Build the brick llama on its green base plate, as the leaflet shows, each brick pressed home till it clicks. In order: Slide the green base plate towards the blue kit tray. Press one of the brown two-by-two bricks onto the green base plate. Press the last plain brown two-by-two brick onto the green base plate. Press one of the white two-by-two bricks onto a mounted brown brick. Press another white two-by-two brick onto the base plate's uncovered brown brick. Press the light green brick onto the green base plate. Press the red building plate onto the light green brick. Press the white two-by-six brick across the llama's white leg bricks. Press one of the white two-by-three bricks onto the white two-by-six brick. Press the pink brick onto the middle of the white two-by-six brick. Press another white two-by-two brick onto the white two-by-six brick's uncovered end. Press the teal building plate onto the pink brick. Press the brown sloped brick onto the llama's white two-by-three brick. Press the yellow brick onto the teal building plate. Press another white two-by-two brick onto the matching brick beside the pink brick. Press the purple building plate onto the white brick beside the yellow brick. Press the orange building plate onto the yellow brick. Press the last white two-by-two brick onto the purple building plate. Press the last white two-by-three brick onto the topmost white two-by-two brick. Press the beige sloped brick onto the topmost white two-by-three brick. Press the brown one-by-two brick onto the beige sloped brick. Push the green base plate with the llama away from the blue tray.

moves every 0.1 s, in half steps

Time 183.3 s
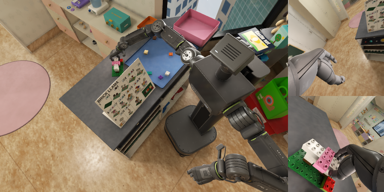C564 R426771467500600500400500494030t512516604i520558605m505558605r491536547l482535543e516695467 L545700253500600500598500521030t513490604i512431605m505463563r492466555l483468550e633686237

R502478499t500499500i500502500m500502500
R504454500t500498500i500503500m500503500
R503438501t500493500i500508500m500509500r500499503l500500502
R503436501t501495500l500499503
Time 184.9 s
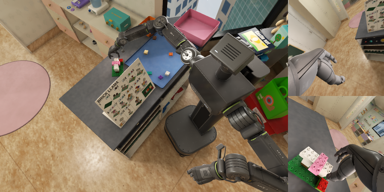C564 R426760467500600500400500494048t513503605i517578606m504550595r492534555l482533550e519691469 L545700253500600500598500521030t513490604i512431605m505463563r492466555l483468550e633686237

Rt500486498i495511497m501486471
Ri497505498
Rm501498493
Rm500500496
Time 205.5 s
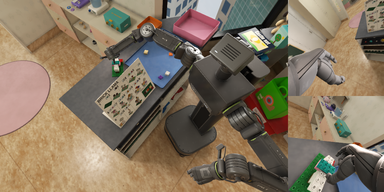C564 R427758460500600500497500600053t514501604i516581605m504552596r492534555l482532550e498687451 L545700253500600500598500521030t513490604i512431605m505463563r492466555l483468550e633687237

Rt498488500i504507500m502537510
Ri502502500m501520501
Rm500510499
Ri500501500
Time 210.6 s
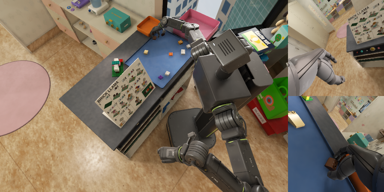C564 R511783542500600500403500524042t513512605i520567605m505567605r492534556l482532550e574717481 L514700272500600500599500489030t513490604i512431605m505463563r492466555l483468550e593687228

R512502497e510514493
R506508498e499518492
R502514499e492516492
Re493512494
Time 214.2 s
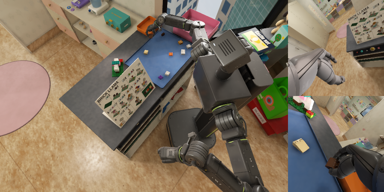C564 R498766527501600501402501520026t513520604i520559605m506559605r491535547l482535542e582713482 L514700272500600500599500489030t513490604i512431605m505463563r492466555l483468550e593687228

R395478380498490501500
R395480380498488501500
R396480379498488501500e439436515
R396478379498486501500e423418513
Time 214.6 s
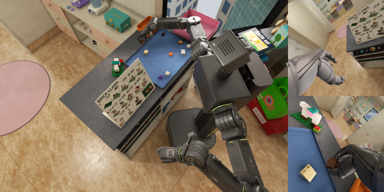C564 R480763507501600501401501514026t513520604i520559605m506559605r491535547l482535542e575706484 L514700272500600500599500489030t513490604i512431605m505463563r492466555l483468550e593687228

R396480377498486501500e407418507
R394482378498486501500e399436497
R396484377498486501500
R396482379498488501500
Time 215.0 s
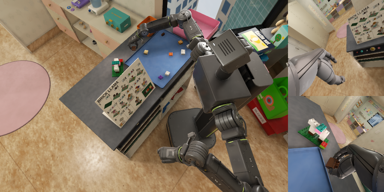C564 R462760487501600501400501506026t513520604i520559605m506559605r491535547l482535542e558694485 L514700272500600500599500489030t513490604i512431605m505463563r492466555l483468550e593686228

R396480379498488501500
R397480381500488500500e390476462
R397484381501488502500
R397492381501490502500
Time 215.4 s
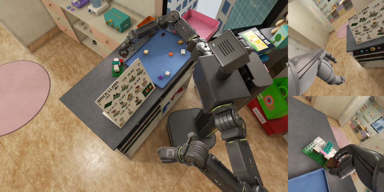C564 R444757467501600501400501499026t513520604i520559605m506559605r491535547l482535542e539689478 L514700272500600500599500489030t513490604i512431605m505463563r492466555l483468550e593687228

R399502384499492503500
R406512392499492503500
R431522420
R459528450
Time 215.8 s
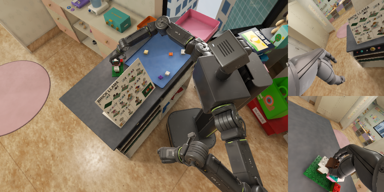C564 R429760450501600500400501495026t513520604i520559605m506559605r491535547l482535542e522689467 L514700271500600500599500489030t513490604i512431605m505463563r492466555l483468550e593687228

R482528479
R495524493
R500518500
R501512502
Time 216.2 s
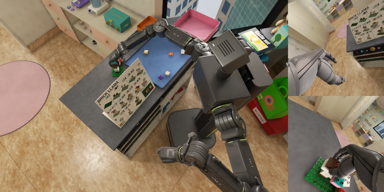C564 R427764448500600500400500495026t513520604i520559605m506559605r491535547l482535542e519691464 L514700272500600500599500489030t513490604i512431605m505463563r492466555l483468550e593687228

R501508502
R503506501
hold
hold
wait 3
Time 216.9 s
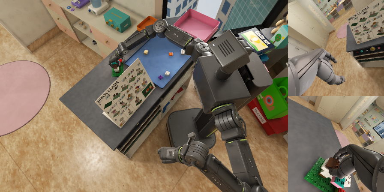C564 R427765448500600501400500495026t513520604i520559605m506559605r491535547l482535542e518692464 L514700271500600500599500489030t513490604i512431605m505463563r492466555l483468550e593687228

hold
R503498501
R503494501
R504494498500494500500
R503494497500490500500
R503498497
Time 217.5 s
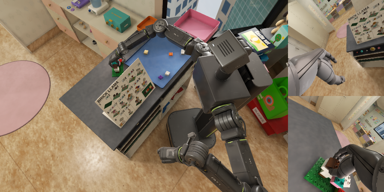C564 R427764448500600501400500492026t513520604i520559605m506559605r491535547l482535542e519692464 L514700272500600500599500489030t513490604i512431605m505463563r492466555l483468550e593687228

R503500497
R502506499
R502508499
R502512499
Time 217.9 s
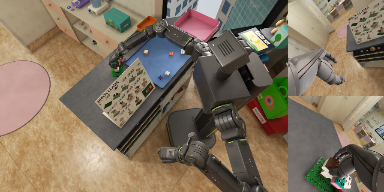C564 R427765448500600501400500490026t513520604i520559605m506559605r491535547l482535542e518692464 L514700271500600500599500489030t513490604i512431605m505463563r492466555l483468550e593687228

R503514501
R503516501
R503518501
hold
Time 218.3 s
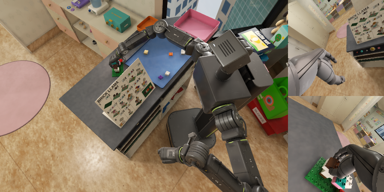C564 R428766448500600500400500490026t513520604i520559605m505559605r491535547l482535542e518693463 L514700271500600500599500489030t513490604i512431605m505463563r492466555l483468550e593687228

hold
hold
R503504501t501511498i499494499m500495499
R503496501t500499500i500499500m500499500
Ri500501500m500501500
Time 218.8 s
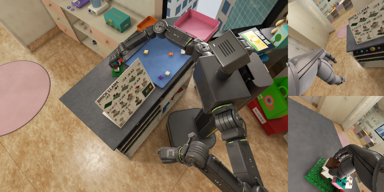C564 R427766448500600501400500490028t513519604i519559605m505559605r491535547l482535542e518693463 L514700271500600500599500489030t513490604i512431605m505463563r492466555l483468550e593687228

R503494501t500499500i500502500m500502500
R504478500t500499500i500503500m500502500e501484502
R513460505t500498500i500503500m500503500
R544450522500498500500t500492500i500508500m500508500r500500502l500499503
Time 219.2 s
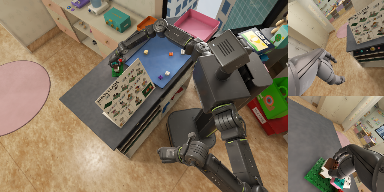C564 R428763448500600501400500490032t513517604i519562605m506562605r491535547l482535542e519691464 L514700271500600500599500489030t513490604i512431605m505463563r492466555l483468550e593687228

R584454545500496500500t500489500i500510500m500511500r500499503
R619470565500494500500r500499506l501498505
R641488575500492500500l500499502
R649502580499490498500
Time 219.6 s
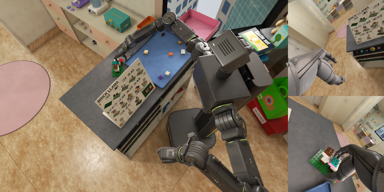C564 R444758457499600501401499488053t513507604i519572605m506572605r491534552l482533547e536689477 L514700272500600500599500489030t513490604i512431605m505463563r492466555l483468550e593687228

R652510581499490498500r500500502l500500501
R652512581499490498500r500500502
R652514581499488498500e656540525
R652514581499488498500r500500502l500500501
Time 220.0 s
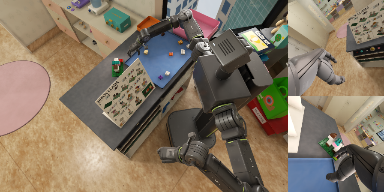C564 R470759471499600501402500482054t513506604i519572605m506572605r491534554l482533548e563694485 L514700272500600500599500489030t513490604i512431605m505463563r492466555l483468550e593686228

R651516579499486498500l500500501
R651516579499486498500l500500501
R652516581499486498500l501500501e632536474
R652516581499486498500
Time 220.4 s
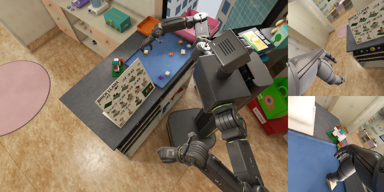C564 R495762485500600501403500474054t513506604i519572605m506572605r491534556l482533549e588700484 L514700272500600500599500489030t513490604i512431605m505463563r492466555l483468550e593686228

R653516583500488500500l501500501
R653516583500488500500
R653514583500488500500
R651514584499488498500e570524460
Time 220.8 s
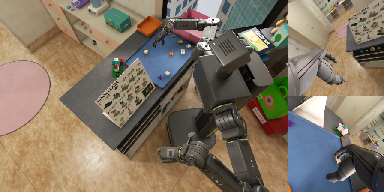C564 R520765498499600501405500467054t513506604i519572605m506572605r491534556l482533550e606705477 L514700272500600500599500489030t513490604i512431605m505463563r492466555l483468550e593686228

R651514584499488498500
R650516582499488498500e543500473
R652516581499488498500e527466491
R649516580501490497500e512452503
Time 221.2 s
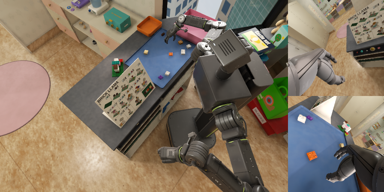C564 R545768512499600500408499461054t513506604i519572605m506572605r491534556l482533550e614706472 L514700272500600500599500489030t513490604i512431605m505463563r492466555l483468550e593686228

R639514576502492499500e501452508
R612508563e492472512
R580504546
R546502526
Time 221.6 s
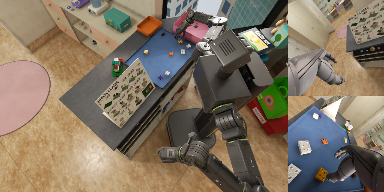C564 R565769523499600500409499458054t513506604i519572605m506572605r491534556l482533550e614701473 L514700272500600500599500489030t513490604i512431605m505463563r492466555l483468550e593687228

hold
hold
hold
hold
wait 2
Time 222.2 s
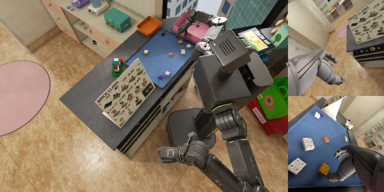C564 R568770524500600500409500458054t513506604i519572605m506572605r491534556l482533550e614701473 L514700272500600500599500489030t513490604i512431605m505463563r492466555l483468550e593686228

hold
R498500501
hold
hold
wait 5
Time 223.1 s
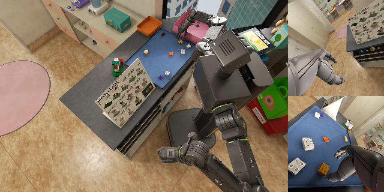C564 R567770524500600500409500458054t513506604i519572605m506572605r491534556l482533550e614701473 L514700272500600500599500489030t513490604i512431605m505463563r492466555l483468550e593686228

R501526497499498498500t500506500i500495500m500495500
R501552497
R501572497i500495500m500495500
R499570498t500504500i500495500m500495500
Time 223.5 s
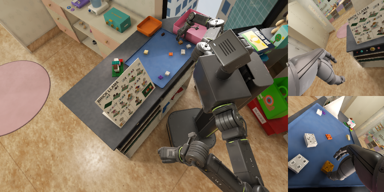C564 R568778524500600500410500457043t513511604i519567605m506567605r491534556l482533550e611705474 L514700272500600500599500489030t513490604i512431605m505463563r492466555l483468550e593687228

R499554498t500504500i500495500m500495500
R499534498t500504500i500495500m500495500
R501516497t500504500i500495500m500496500
R502506499t500504500i500495500m500496500
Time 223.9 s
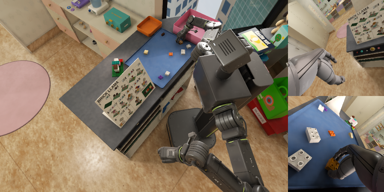C564 R568784524500600500410500457033t513516604i519561605m505562605r491534556l482533550e609710474 L514700272500600500599500489030t513490604i512431605m505463563r492466555l483468550e593687228

Rt500504500i500495500m500496500
Rt500504500i500495500m500496500
Rt500499500i501500500m500496500
Rt500504499i500498499m500499499
Rt501512497i499494498m500496498r500500498l500500499
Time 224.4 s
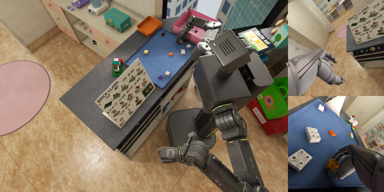C564 R568784524500600500410500457029t513517604i520558605m506558605r491534556l482533550e609710474 L514700272500600500599500489030t513490604i512431605m505463563r492466555l483468550e593686228

Rt501521495i499491498m499493498l500500498
Rt502522494i499490497m499491497r500500497
Ri499489497l501500498
Ri499488497m500490497r500500498l501500498
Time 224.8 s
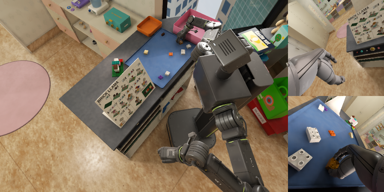C564 R568784524500600500410500457027t513519604i520558605m505558605r492534553l482533547e609710474 L514700272500600500599500489030t513490604i512431605m505463563r492466555l483468550e593686228

Rr500500498
R499490498r500500498l500500498
R499472498
R491442495i498489497r500500498l500500498
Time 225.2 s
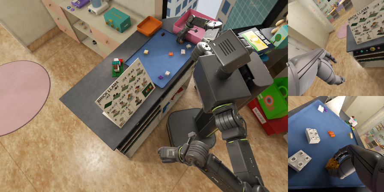C564 R568782524501600500410501457026t513519604i520557605m506558605r492534551l482533545e610709474 L514700272500600500599500489030t513490604i512431605m505463563r492466555l483468550e593686228

R478408490500502500500e528438499
R448400474500504500500e526428500
R412414457500506500500r500501498l500501499
R380440442498508501500
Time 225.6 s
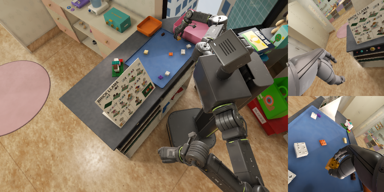C564 R558767520501600501409501459026t513519604i520558605m506558605r492534549l482534544e614699473 L515700272500600500599500489030t513490604i512431605m505463563r492466555l483468550e593686228

R362462435498508501500
R354476432499510503500
R353482430499512503500r500501499l500501499
R352482428499512503500
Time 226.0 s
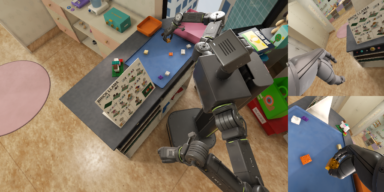C564 R534763509501600500407501464026t513519604i520558605m506558605r492535548l482535543e609693477 L514700272500600500599500489030t513490604i512431605m505463563r492466555l483468550e593686228

R352482428499512503500
R352484428499512503500
R352484428501514502500
R352484428501514502500
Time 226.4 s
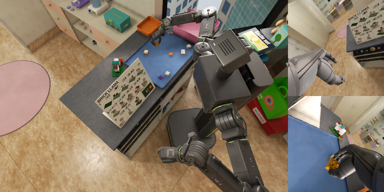C564 R509760497502600500404502472026t513519604i520558605m506558605r492536547l482535543e596689482 L514700272500600500599500489030t513490604i512431605m505463563r492466555l483468550e593686228

R352482428501514502500
R352482428499514503500
R352484428499514503500
R352484428499514503500
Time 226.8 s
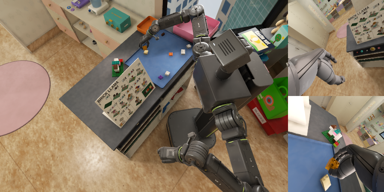C564 R484757485501600500402501479026t513519604i520558605m506558605r492536547l482535543e577687486 L514700272500600500599500489030t513490604i512431605m505463563r492466555l483468550e593686228

R352484428501514502500
R353482430501512502500
R353482430501512502500
R351484431501512502500
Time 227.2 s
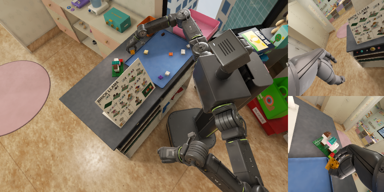C564 R459755474502600499401502486026t513519604i520558605m506558605r492536547l482535543e556692484 L514700272500600500599500489030t513490604i512431605m505463563r492466555l483468550e593686228

R351488431501512502500
R354496432501510502500
R361506433502510504500e363528423
R385518444e385524425
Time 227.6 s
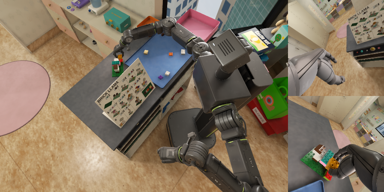C564 R435756463502600498400502492026t513519604i520558605m506558605r492536547l482535543e533698474 L514700272500600500599500489030t513490604i512431605m505463563r492466555l483468550e593686228

R423528461e423518441
R459530480
R484528494
R496520500501502502500
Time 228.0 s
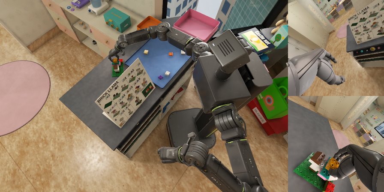C564 R427761459501600499400501493026t513519604i520558605m506558605r492536547l482535543e523701467 L514700272500600500599500489030t513490604i512431605m505463563r492466555l483468550e593687228

R500516500
R500510500
R502508499
hold
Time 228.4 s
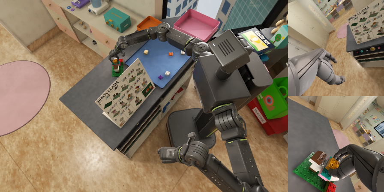C564 R427762459501600499400501494026t513519604i520558605m505558605r492536547l482535543e522702466 L514700271500600500599500489030t513490604i512431605m505463563r492466555l483468550e593687228

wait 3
Rt501520494i499489497m499490496
hold
hold
R503498501
R503496501
hold
R501496502501498502500
hold
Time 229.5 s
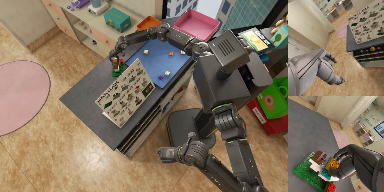C564 R427762459500600500400500493026t513519604i520557605m505558605r492536547l482535543e522702466 L514700272500600500599500489030t513490604i512431605m505463563r492466555l483468550e593687228

R502500499
R502504499
R502508499
R502512499
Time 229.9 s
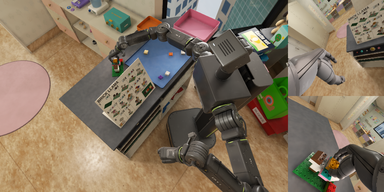C564 R427763459500600500400500493026t513519604i520557605m505557605r492536547l482535543e522702466 L514700271500600500599500489030t513490604i512431605m505463563r492466555l483468550e593687228

R502516499
R502518499
R502520499
hold
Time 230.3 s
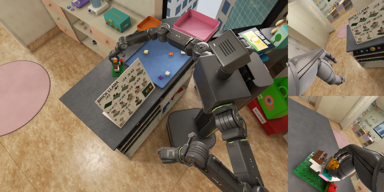C564 R427764459499600500400499493026t512518604i520557605m505557604r492536547l482535543e522703466 L514700271500600500599500489030t513490604i512431605m505463563r492466555l483468550e593687228

hold
R502506499t500516496i500493498m500494498
R503498501t500505499i500497499m500498499
Rt500499500i500501500m500501500
R502496499t500499500i500501500m500501500
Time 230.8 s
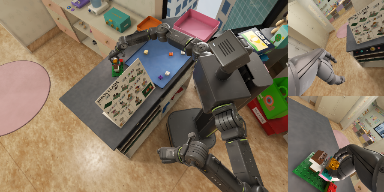C564 R426764459500600500400500493029t513517604i520558605m505558604r492536547l482535543e522703466 L514700271500600500599500489030t513490604i512431605m505463563r492466555l483468550e593687228

R504480498t500498500i500502500m500502500
R513462499500498500500t500498500i500502500m500502500
R549450503500494500500t500495500i500506500m500506500r500500501l500499501
R591454505500486500500t500490500i500512500m500511500r500499504
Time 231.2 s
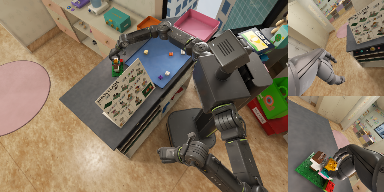C564 R430758459500600500400500491037t512513604i520563605m505563604r492536548l482535543e525700469 L514700271500600500599500489030t513490604i512431605m505463563r492466555l483468550e593687228

R631474507500478500500i500511500m500511500r500499503l500498504
R653498507499470498500i500508500m500508500r500499506
R662518507499464498500m500504501
R661530506499458498500r500499504l501500504
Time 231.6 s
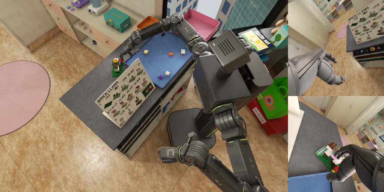C564 R455758461499600501403500474054t512506604i520572605m505573605r492534554l482533547e545696481 L514700272500600500599500489030t513490604i512431605m505463563r492466555l483468550e593687228

R660534499499456498500r500500502
R660534493498454496500
R660532478498452496500e602466515
R657528466499450498500e597470509
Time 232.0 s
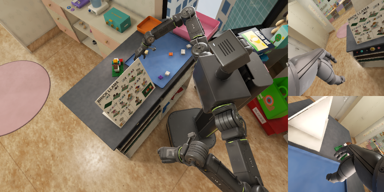C564 R481763459500600501414500449055t512505604i520572605m505573605r492534555l482533550e564689485 L514700272500600500599500489030t513490604i512431605m505463563r492466555l483468550e593687228

R656526453497450499500
R653522446497452499500
R653522441497456497500
R653522440498458496500
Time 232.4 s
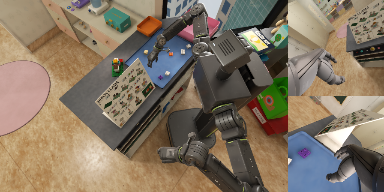C564 R507767450499600501431500428055t512505604i520572605m505573605r492534555l482533550e579684485 L514700272500600500599500489030t513490604i512431605m505463563r492466555l483468550e593687228

R649522441498462496500
R641520442499468498500
R613514454497476499500
R582510467497484499500e545492488
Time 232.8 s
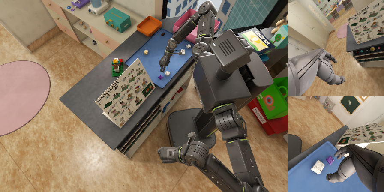C564 R529770441499600501444500417055t512505604i520572605m505573605r492534555l482533550e591679483 L514700271500600500599500489030t513490604i512431605m505463563r492466555l483468550e593687228

R547506482
R522504491
hold
hold
hold
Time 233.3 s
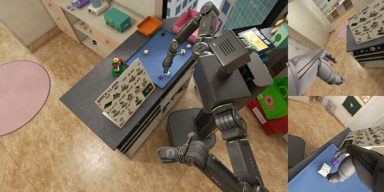C564 R533771439500600500447500415055t512505604i520572605m505573605r492534555l482533550e595679482 L514700272500600500599500489030t513490604i512431605m505463563r492466555l483468550e593686228

hold
hold
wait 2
R501526502t500507501i500494501m501495500
R502554504
